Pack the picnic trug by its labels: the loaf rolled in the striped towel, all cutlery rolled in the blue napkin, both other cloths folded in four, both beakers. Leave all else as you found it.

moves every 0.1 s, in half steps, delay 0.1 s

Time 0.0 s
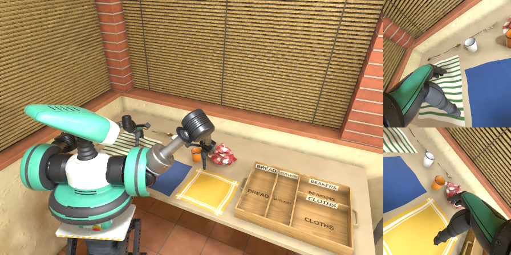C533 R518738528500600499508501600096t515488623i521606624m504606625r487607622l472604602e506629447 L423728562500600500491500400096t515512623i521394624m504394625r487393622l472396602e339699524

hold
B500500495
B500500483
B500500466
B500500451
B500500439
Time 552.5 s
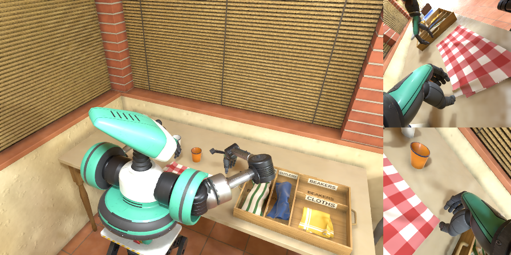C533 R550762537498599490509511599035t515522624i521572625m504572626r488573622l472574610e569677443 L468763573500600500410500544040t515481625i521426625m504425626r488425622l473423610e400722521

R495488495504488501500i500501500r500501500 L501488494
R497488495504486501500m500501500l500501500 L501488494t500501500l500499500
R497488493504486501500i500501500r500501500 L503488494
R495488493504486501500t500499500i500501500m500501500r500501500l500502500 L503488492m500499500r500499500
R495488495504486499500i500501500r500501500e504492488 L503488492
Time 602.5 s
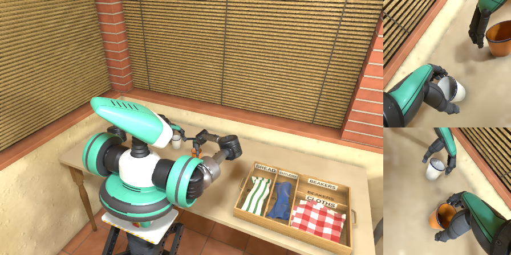C533 R507765583499600500484500599089t515495624i521598625m504599625r488600621l472599605e544684488 L473765620500600501413500451088t515505624i521402625m504401625r488401621l473404606e398704548

Rt500507500i500495500m500494500r500493500l500495502 Lt500493500i500506500m500505500r500506500l499505502
Rt500513500i500489500m500488500r500488500l500491504 Lt500488500i500511500m500511500r500512500l499511503
Rt500513500i500489500m500488500r500487500l500489503 Lt500487500i500512500m500512500r500513500l500511503
Rt500512500i500489500m500488500r500488500l500494501 Lt500488500i500512500m500512500r500512500l500504500
Rt500505500i500496500m500495500r500495500l500495500 Lt500495500i500505500m500505500r500505500l499498499
Rt500500501i501500500m500495500r500496500l500496500 Lt500496500i500504500m500505500r500504500l499496498
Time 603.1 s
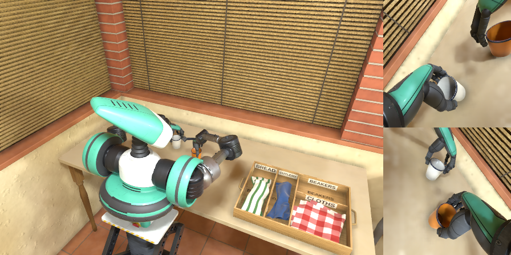C533 R507765583499600500484500599060t515509624i521585626m504584625r488584621l472586609e544684488 L473765620500600501413500451060t515490624i521416625m504415625r488416621l473418611e398704548

Rt500504500i500499500m500501500r500497500l500496500 Li500501500m500501500r500504500l499500498
Rt500509500i500496500m500499500 Lt500492500i500504500m500502500l499501498
Rt500515499i500493500m500498500 Lt500487499i500506499m500502499
Rt501513499 Lt501487499m500503499
Ri500492500m500495500r500499500l500499500 Lt501486499i500508500m500505499r500502500l500501500
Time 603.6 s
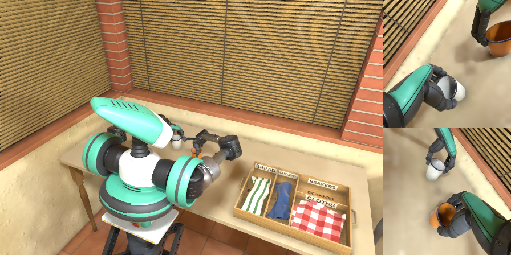C533 R507765583500600500484500599058t515512625i521586626m504584625r488580621l472582609e544684488 L473765620500600500413500451058t515489624i521417625m504415625r488421621l472419609e398704548

Ri499491499m500494499r500498500 Li500509500
Lm500506500
Rt500512499 Ll500501500
hold
hold
R500488500500500498500 L498490500498500500500
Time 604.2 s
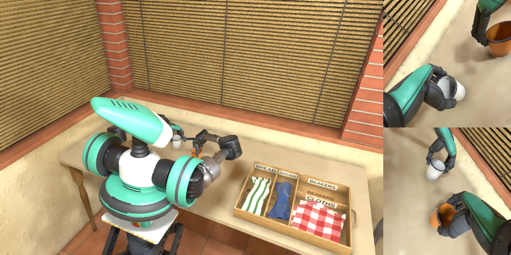C533 R507765583499600500484500599057t515511625i521585625m504583625r488578621l472581609e544684488 L473765620500600500413500451057t515489624i521417625m503416626r488422621l472421609e398704548

R500474498 L498478500
R500460498 L500466500
R505456497500502500500 L503462496
R515458492 L507460491
R530464487500504500500e522474479 L516460486
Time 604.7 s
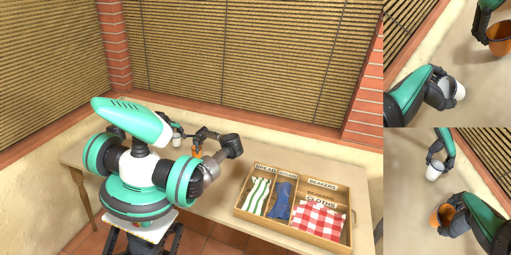C533 R508759583500600500485500599057t515511625i521585625m504583625r488578621l472581609e546680487 L473760620500600500413500451057t515489624i521417625m503416626r488422621l472421609e396702548

R544474481500504500500e526478474 L526468478e495484503
R552478478500504500500e529484470 L531476472500498500500e497486504
R556480477500504500500 L535480469e500490502
R554482476500506500500 L536482467498498500500e504494501
R554482476498506500500 L538480467e508492501
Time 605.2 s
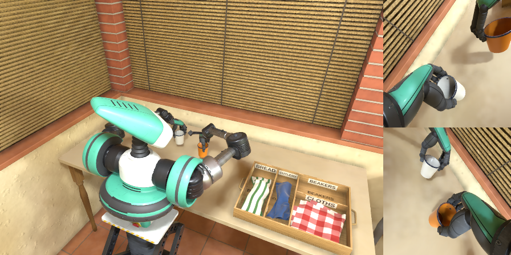C533 R519752579501600500488500599057t515511625i521585625m504583625r488578621l472581609e553676480 L480752615500600500413500450057t515489624i521417625m503416626r488422621l472421609e395699549

R556480479498506500500 L538480467500498500500
R554482476500504500500 L538482467500496500500
R554484476500504500500 L538482467
R556482477500504500500 L538480467500498500500
R556480477500506500500 L538480467500498500500
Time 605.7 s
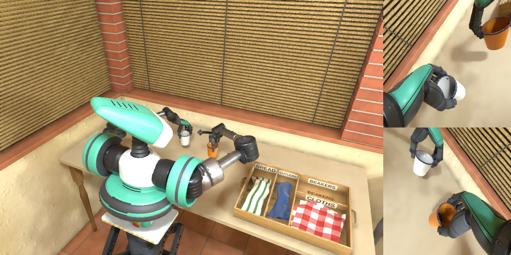C533 R535747572501600500493500600057t515511625i521585625m504583625r488578621l472581609e561674469 L491747606500600499414500448057t515489624i521417625m503416626r488422621l472421609e399697550

R554482476500506500500e517490468 L536482467
R554482478500504500500 L538482465500498500500
R554482478500504500500 L536482467500496500500
R554482476500506500500 L538482467
R552482478 L535482471500498500500
